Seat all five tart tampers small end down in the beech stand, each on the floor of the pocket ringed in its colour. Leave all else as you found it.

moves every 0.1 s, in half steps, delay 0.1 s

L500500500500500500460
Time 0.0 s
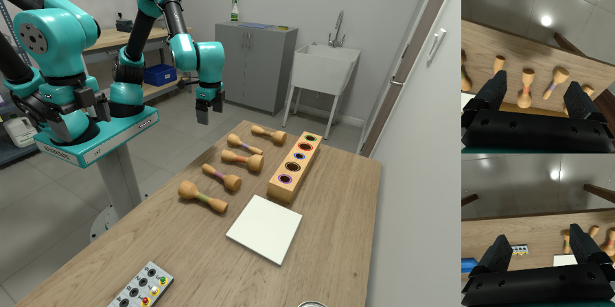C536 R416572369500600500542500591094 L485592434500600500541500591094

L510506501500502500460
L526516504500504500460
L543526509500506500460
L553532510500508500466
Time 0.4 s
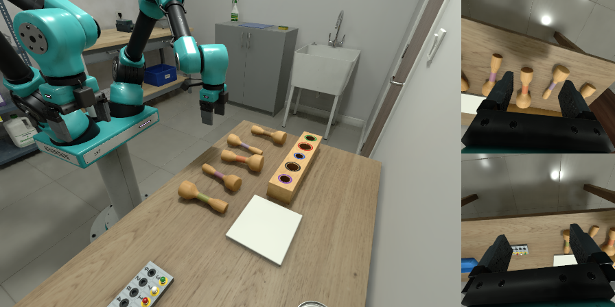C536 R416572369500600500542500591094 L488595435500600500543500590070

L563540511500510500500
L567542513500510498500
L569542512500510498500
L567540513500510500500
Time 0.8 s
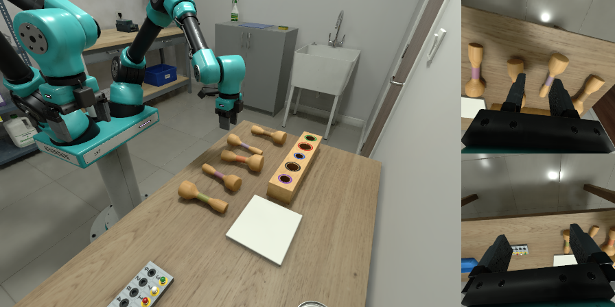C536 R416572369500600500542500591094 L502603437500600500549500587040

L561538511500510500500
L553532510500508498500
L541526507500506498500
L526516504
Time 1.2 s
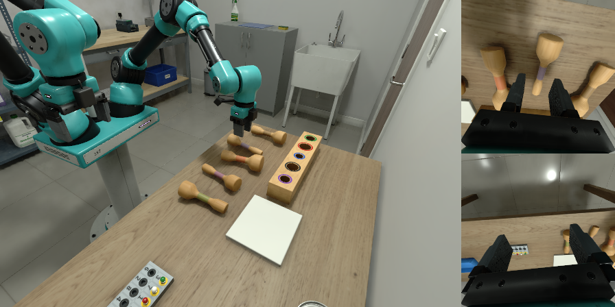C536 R416572369500600500542500591094 L515611439500600500555500583040

L512506503500502500500
L504502502
hold
hold
L500504498
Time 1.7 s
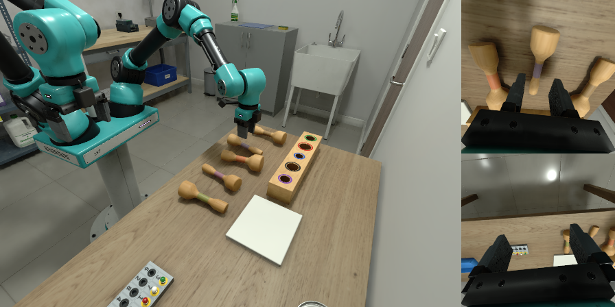C536 R416572369500600500542500591094 L517612440500600500556500583040

L500522498
L500544500
L500560502
L500562500
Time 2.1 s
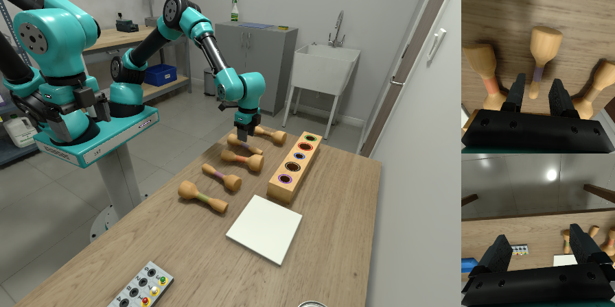C536 R416572369500600500542500591094 L517617440500600500556500583040

L502552500
L502532500
L500516500
hold
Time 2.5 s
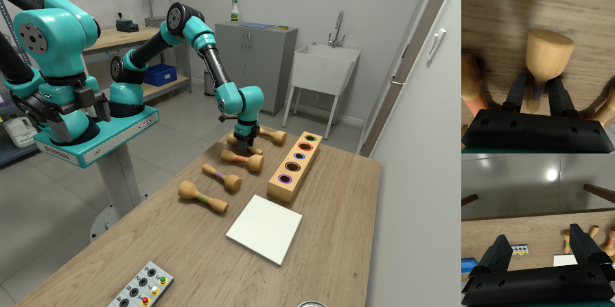C536 R416572369500600500542500591094 L518628440500600500556500583040

hold
hold
L500500500498500500460
hold
hold
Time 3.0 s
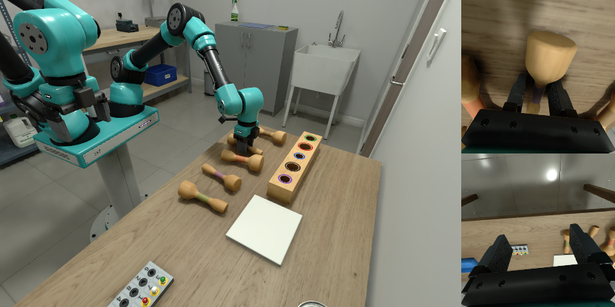C536 R416572369500600500542500591094 L518628440500600499556500583033

hold
hold
hold
L500492500
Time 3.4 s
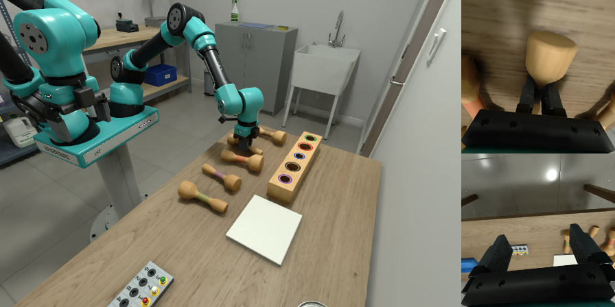C536 R416572369500600500542500591094 L518628440500600499556500583015

L500482500
L502474498496494502500
L503470494491484509500
L509468489483474517500
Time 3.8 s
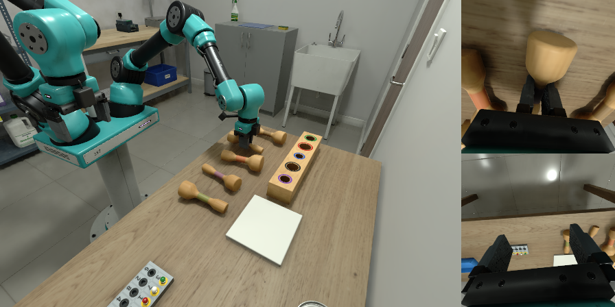C536 R416572369500600500542500591094 L518624439499600497553503584015

L513468485476464524500
L517470483472460526500
L520468480470458527500
L524468478470458527500
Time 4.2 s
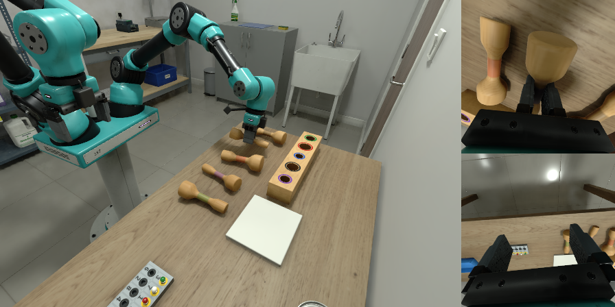C536 R416572369500600500542500591094 L521617436486596477527526593015

L526466478470458529500
L528468476470458529500
L532468475470458527500
L536466475470458527500
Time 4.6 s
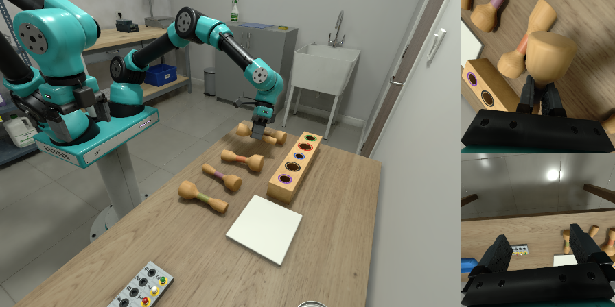C536 R416572369500600500542500591094 L526610431479585451491548587015

L538466475470458527500
L538468473470458527500
L540470473470456527500
L542470474470456527500
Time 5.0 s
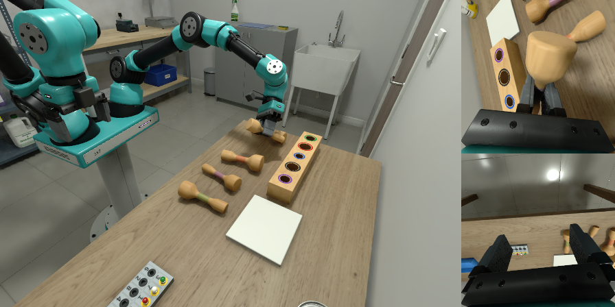C536 R416572369500600500542500591094 L534603425483567428456560567015

L542472474470458527500
L542474474470458527500
L542476476470458527500
L542478476470456527500
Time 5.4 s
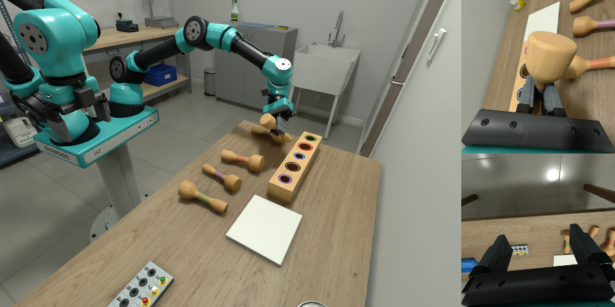C536 R416572369500600500542500591094 L543597419496547412427559535015

L542482478470456529500
L541484481472456528500
L539488483472458526500
L537492483472458524500
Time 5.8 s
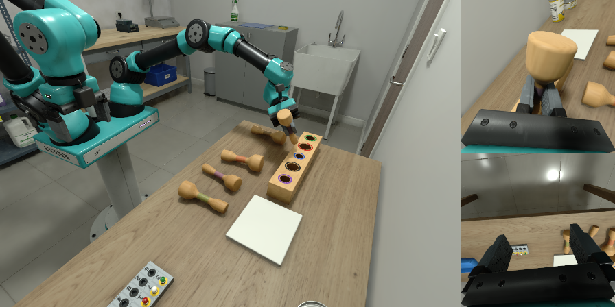C536 R416572369500600500542500591094 L552592415518529406411546497015

L537496485472458526500
L533498487470458527500
L527504490472458526500
L523508492474460524500
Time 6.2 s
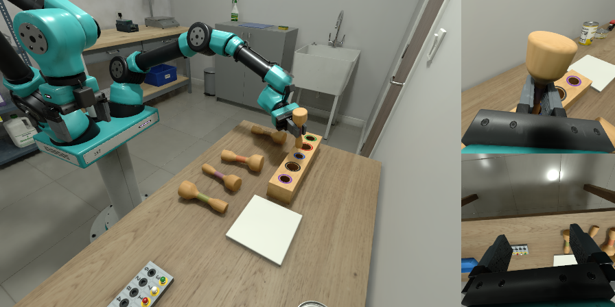C536 R416572369500600500542500591094 L560591412543514411411523461015

L519510492478466522500
L516512497481472518500
L510510497487480511500
L506508500493490507500
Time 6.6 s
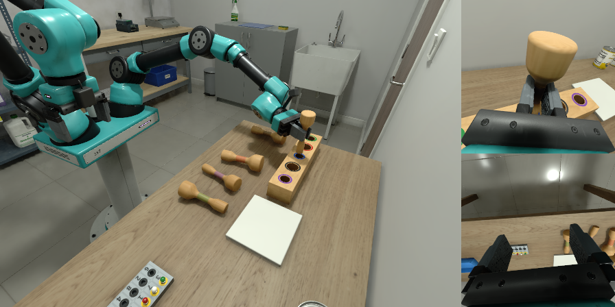C536 R416572369500600500542500591094 L564593410561509422421503439015

L502504500496496502500
hold
hold
hold
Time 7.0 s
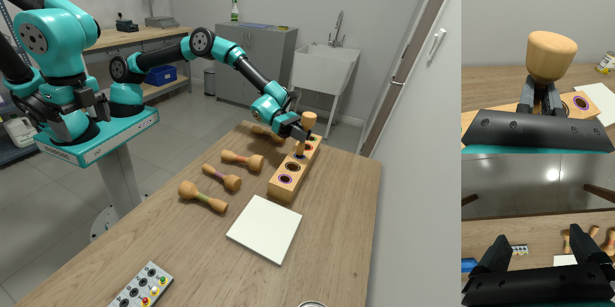C536 R416572369500600500542500591094 L565594410564508423423500436015

L500502498
L502506498
L502512498498500500500
L500518500
L500522500
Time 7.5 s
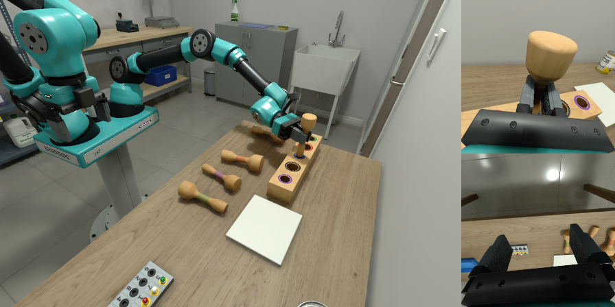C536 R416572369500600500542500591094 L565596410564508423423499436015

L500524500
L500528500
L500530500
L500530500
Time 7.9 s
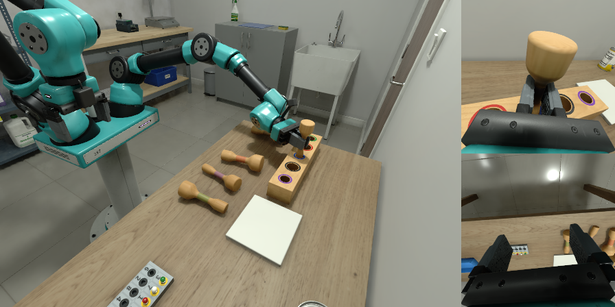C536 R416572369500600500542500591094 L565602410564508423423500436015

L500528502
L500522500
L500518500
hold
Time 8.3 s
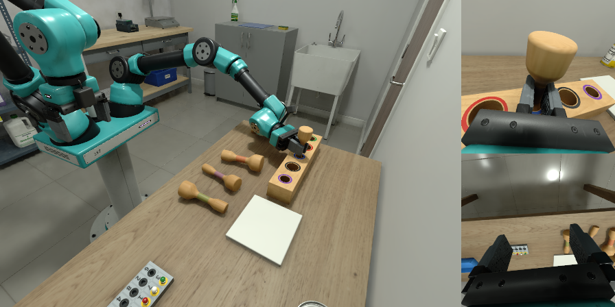C536 R416572369500600500542500591094 L565607410564508423423499436015

hold
R508504503500486500460 L500504500502502500540
R519508508502470500460 L500502500502502500540
R529512514502456500460 L498502502500500500540
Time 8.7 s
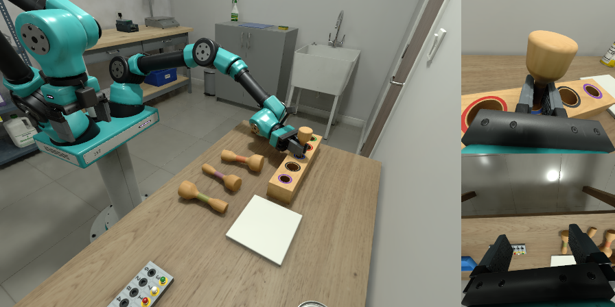C536 R417572370500600500535500594087 L565608410563508423422500437021

R536514517502448498463 L496498504500500500540
R544518522502444498500 L489498515500500500540
R548520524502442498500 L480496526500500500540
R554524526504444500500 L469496539500500500540
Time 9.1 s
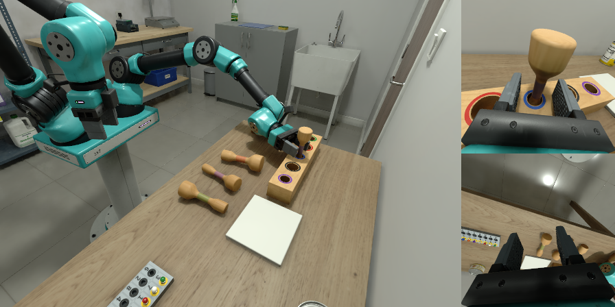C536 R425576374500600502497498600051 L563607412563508423423500437057

R559526529504444500500 L462492549500500500532
R565528531502444498500 L469486561
R567528533502444498500 L479478568
R569530534502444498500 L492476579
